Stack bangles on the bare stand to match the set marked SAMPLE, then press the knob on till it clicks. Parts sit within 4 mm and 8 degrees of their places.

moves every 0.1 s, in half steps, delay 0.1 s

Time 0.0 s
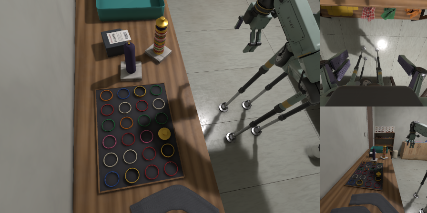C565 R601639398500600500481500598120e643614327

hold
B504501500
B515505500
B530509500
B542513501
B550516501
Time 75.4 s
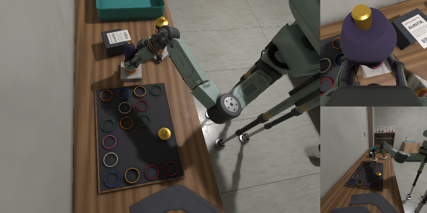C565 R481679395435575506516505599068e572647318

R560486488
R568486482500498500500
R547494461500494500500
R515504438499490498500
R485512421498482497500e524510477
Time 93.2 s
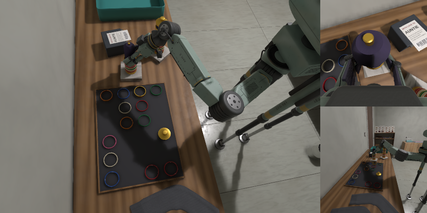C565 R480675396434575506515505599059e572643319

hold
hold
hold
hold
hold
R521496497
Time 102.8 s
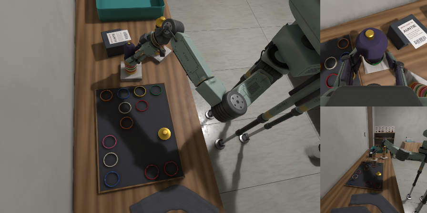C565 R485671395435576506515505599068e574640317

R530502444500496500500
R505512416500492500500e541522458
R485520402499484498500
R475524401499478498500
R472524399497476499500
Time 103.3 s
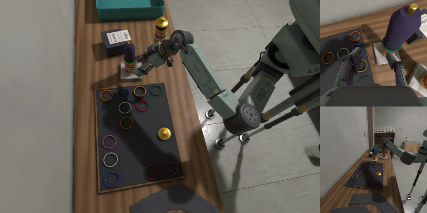C565 R490672378434575502509506599068e585643306

R471524397497476499500
R470524400497474499500
R470524400497474499500
R472524399497474499500e504510495
R473524400497476499500e502512496
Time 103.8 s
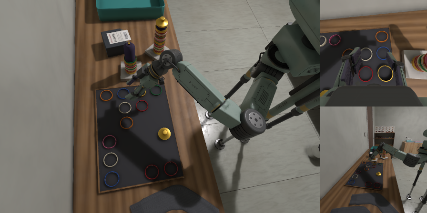C565 R481679350437576485486507599068e590645302

R472524399497476499500e499512498
R471522401497476499500e494512501
R471522401497474499500e489514504
R472522403497476499500
R475518408497482499500
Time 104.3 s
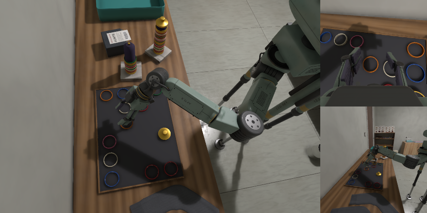C565 R473685323443576470464510593068e589648302

R477512421497490499500
R484506449498496501500
R491502468
R495500484
R496498493
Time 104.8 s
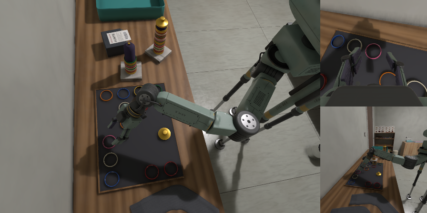C565 R468688304447576464455511589068e588650303

hold
R500500500
hold
R500500500
R498502501
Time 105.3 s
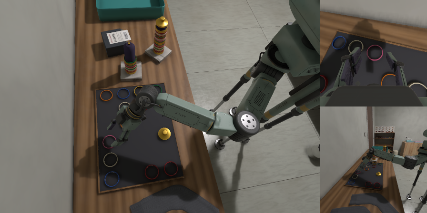C565 R468688303446576463455511589068e588650303

R488508495
R480518489
R472530484
R472536484
R483534491
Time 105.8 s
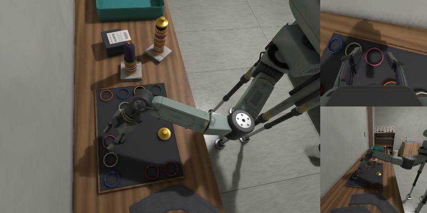C565 R463693301447576464455511589068e584652305

R495526499
R500516500
R500510500
hold
hold
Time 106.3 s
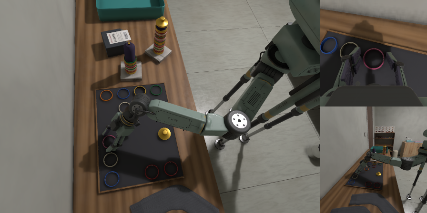C565 R461698300446576463455511589068e583656306

R500500500500500500489
hold
hold
hold
hold
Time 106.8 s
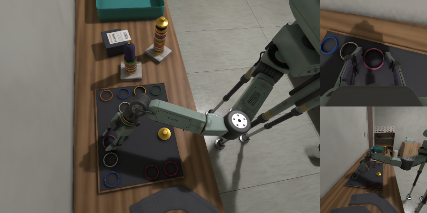C565 R461698300446576463455511589059e583655306

hold
R501482502500500500496
R501458506
R505434525500502500500
R507424549502504499500e501466506
R511426567502510499500e505468504
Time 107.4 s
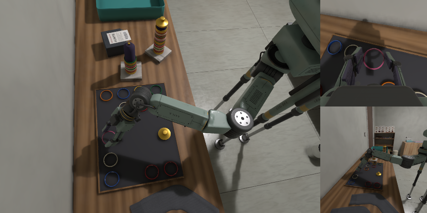C565 R462688304446576464456511589059e583651306

R514436580503516501500e507470500
R516444583501518502500e509472499
R516446588501520502500e504476502
R514450589503522501500
R516450592502522499500
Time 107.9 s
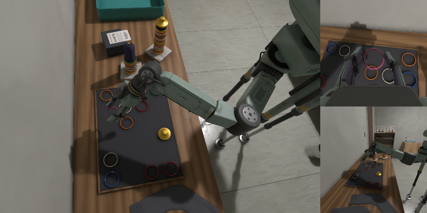C565 R466671326440576474471509595059e585643307

R517450590502522499500
R515450591503522501500
R515450591503522501500
R515450591503522501500
R515450591503520501500e484484521
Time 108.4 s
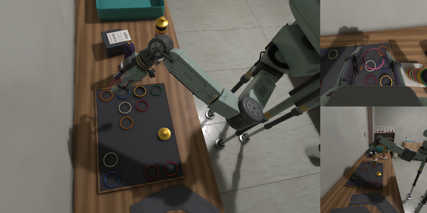C565 R471657351436576488491508599059e583636310

R515450591503520501500
R515452591503522501500
R517452590502522499500
R516456592502518499500
R516462592503514501500
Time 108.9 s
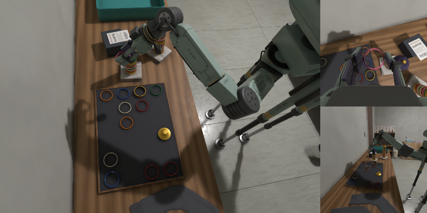C565 R476644376435576502510506599059e579630317

R515478586501508502500
R511496572
R507508549
R504514523
R501512506
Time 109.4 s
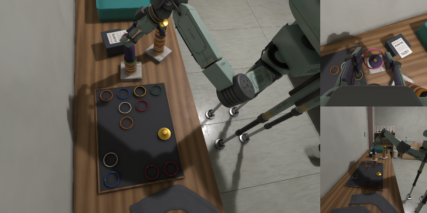C565 R480641395434575506515506599059e574626326

R499508503
R500504500
hold
hold
hold
R500518500e494518494
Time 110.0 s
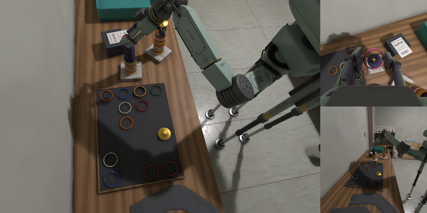C565 R480642396434575506515505599059e574626325

R500536500e496524489
R500546500
R502550499
R500558500
R500568500
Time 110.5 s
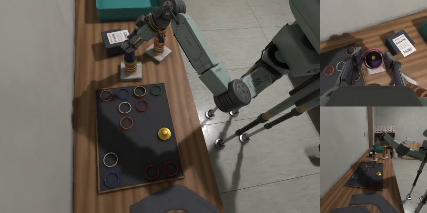C565 R480652396434575506515505599059e573631323

R500566500
R502560499
R500542500
R500526500
R500514500
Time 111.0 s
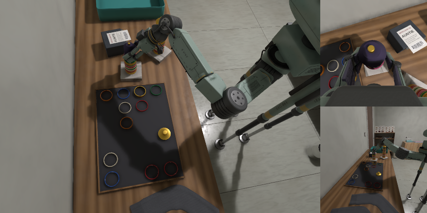C565 R480668396434575506515505599059e573638320

R500508500500500500510
R500504500500502500509
hold
hold
hold
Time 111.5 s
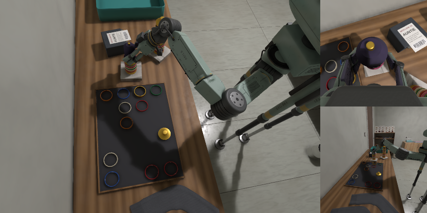C565 R480670396435575507516505599068e573639319

hold
R523494496
R546490492
R556486482e530498469
R553490467500498500500
R532504435499494498500
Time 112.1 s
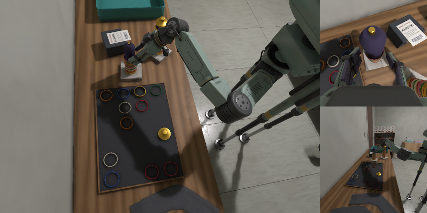C565 R488668393434575507516505599068e577638315

R508514410499492498500
R490520395499486498500
R481522391499482498500
R477522391499478498500e530516476
R478522393497478499500e526520478
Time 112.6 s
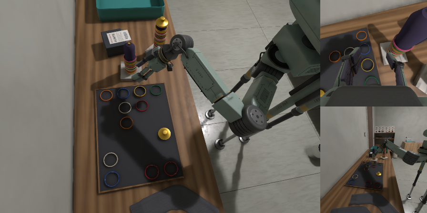C565 R490671370434576499506506600068e589641304

R479524392497478499500
R479524392497478499500
R478522393497478499500
R479522395497478499500
R479522395497478499500
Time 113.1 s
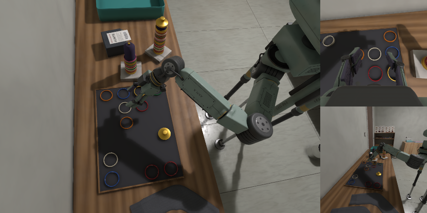C565 R483678340437576485485508599068e595645299

R479522395497478499500
R479522392497478499500e502514496
R480522396497478499500e499518498
R478520397497480499500e492516502
R479520395497480499500
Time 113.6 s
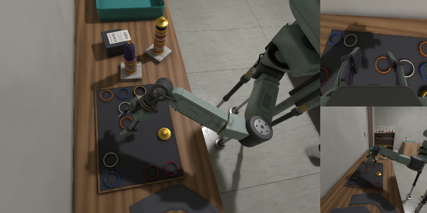C565 R477684311442576471466510593068e596648298

R481518403498484501500
R481512414498490501500
R487506438
R493502465
R496500481
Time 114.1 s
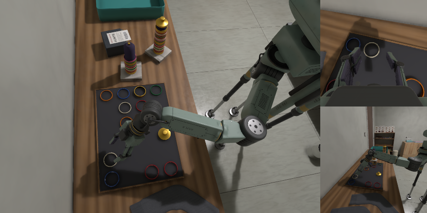C565 R472688287447577464455511589068e594651299

R497500490
R498500497
hold
hold
hold
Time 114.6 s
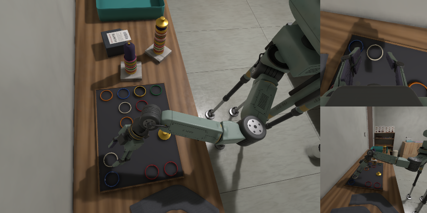C565 R471688284447576463455511589068e593652299

R488508495
R477518488
R471532486
R471538486
R482532492
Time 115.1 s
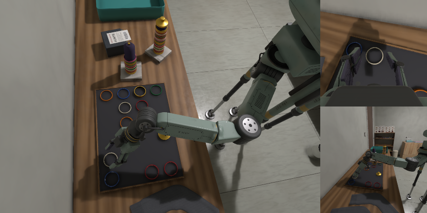C565 R467692282447576463455511589068e590654301

R496524498
R500516500
R500510500
hold
R500502500
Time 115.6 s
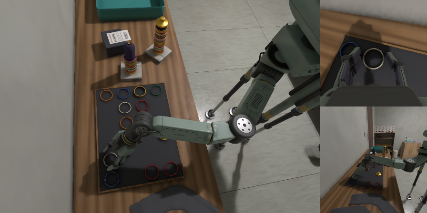C565 R464698281447576463455511589068e588657302

hold
R500500500500500500489
hold
hold
hold
hold
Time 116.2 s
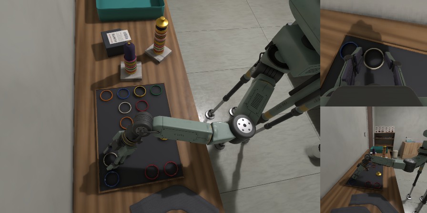C565 R465698281447576463455511589059e588657302

R500502500500500500496
hold
hold
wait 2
R499480503
R501456509
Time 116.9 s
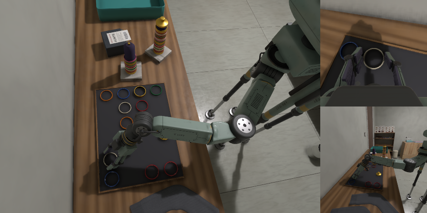C565 R465698281447576463455511589059e588657302

R504434530502502499500
R506426554500504500500
R508432574500508500500e507470500
R510442586503514501500
R512450593503516501500
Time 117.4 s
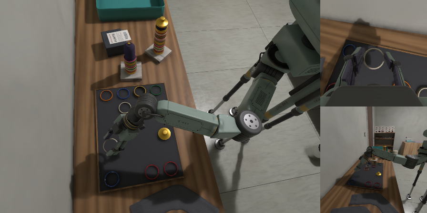C565 R466680295444576466459511591059e588648303

R512454593502518499500
R511456595502520499500
R511456600503520501500
R510456598503518501500
R511456595503518501500e488486511
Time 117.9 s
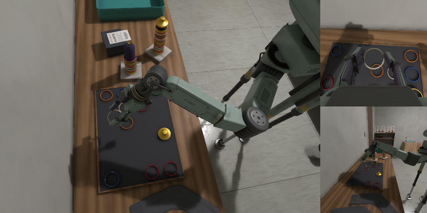C565 R470668321439576477475509597059e590641303

R510456598503520501500
R512458597503520501500
R512456597501520502500
R511456595501518502500
R510456598502518499500
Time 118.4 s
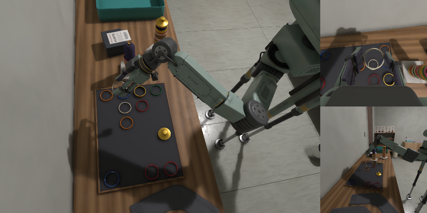C565 R474655348435575490493508599059e587636307

R510456598502520499500
R511458595503520501500
R510456598503518501500
R512460597502516499500
R511466600502512499500e470486540
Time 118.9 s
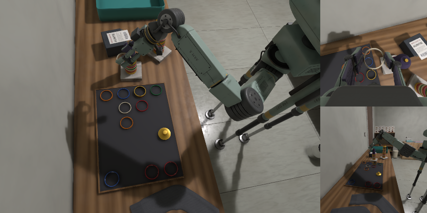C565 R477643375435576502510506599059e581629315

R510478593501508502500e464496542
R507492581e460512539
R507506552e471516526
R503516526
R501514509
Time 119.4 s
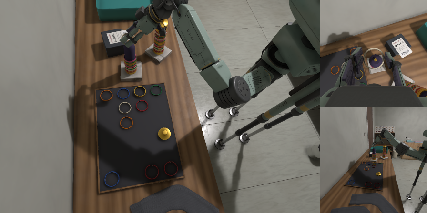C565 R480641395434575506515506599059e572629326

R499508503
R500504500
hold
hold
R500522500
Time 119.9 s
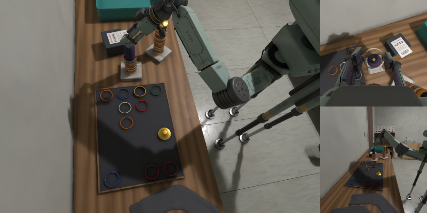C565 R480642396434575506515505599059e572630326

R502544499
R501556497
R500560500
R500568500
R500576500
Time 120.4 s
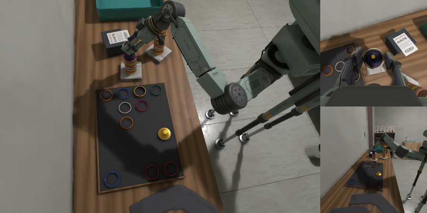C565 R480655396434575506515505599059e572635323

R500562500
R500538500e495524496
R502522499
R500510500502500499510
R500504500502500499509
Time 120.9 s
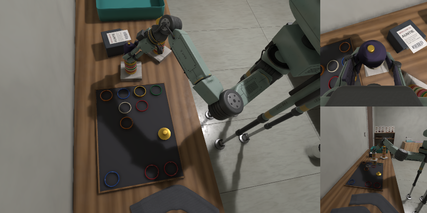C565 R480668396434575506516505599059e571642320

hold
hold
hold
hold
R521494497
R544490493
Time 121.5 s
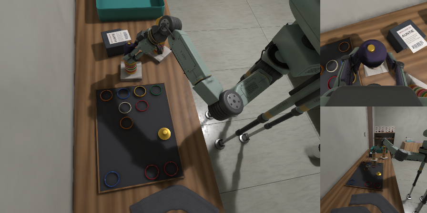C565 R480668396435575507516505599068e571642320

R561488481
R563492466
R554500437497494499500
R540512410499488498500e560514447
R527518399499482498500e559520450
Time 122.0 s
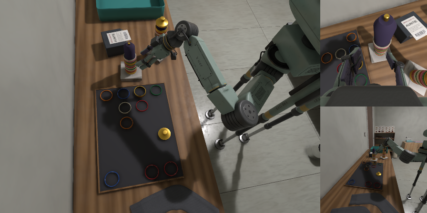C565 R495666384434575504512506599068e582641309

R522522393499476498500e557514458
R518522395497474499500e553510465
R519524392497472499500
R518524395499472498500
R518522395496472498500
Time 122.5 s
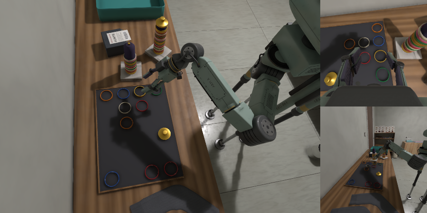C565 R501672355435575488489506599068e598645297

R518522395496472498500
R518522395499472498500e543512482
R518522395499472498500e541516483
R518522395497472499500e542510485
R518520395497472499500e537508488
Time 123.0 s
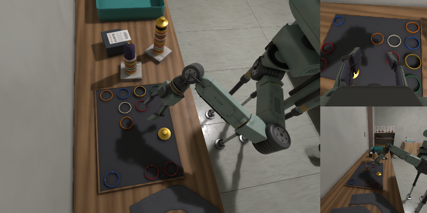C565 R505678326442576471464508593068e611648291

R518522395499472498500e535508489
R517522398499472498500e526512492
R518522395496472498500
R519520397496474498500
R518518395497476499500
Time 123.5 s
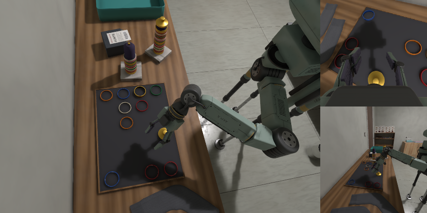C565 R510685297453576456441511580068e620651288

R518516402500482500500
R516512415500488500500e520514495
R510506441
R505502465
R503500482
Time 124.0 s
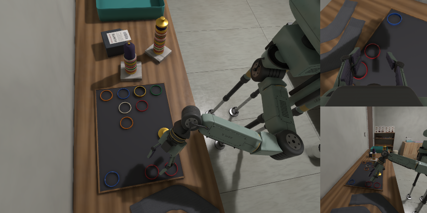C565 R513688275459576450432511573068e626653287

R502500492
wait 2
R500500500
hold
R499502498
R491508492
R482518485
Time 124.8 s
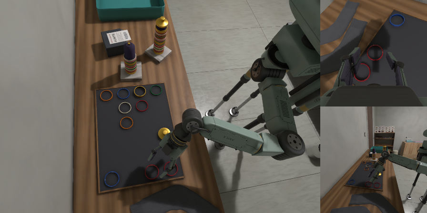C565 R514688273459576450432511573068e627653287

R476530479
R478538478
R486536487
R495526496
R500516500
